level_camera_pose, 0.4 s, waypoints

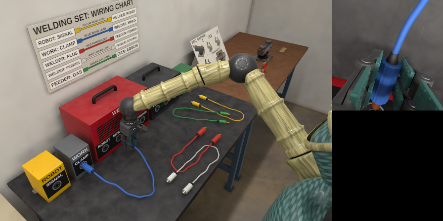R -177 865 894, -9 99 6, -59 -1 -81, 25. Base. Camera 932, 0 60 80, 100 0 0
R456716474491599506441499419025 B500500500

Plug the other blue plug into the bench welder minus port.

R453716476492600506441500419000
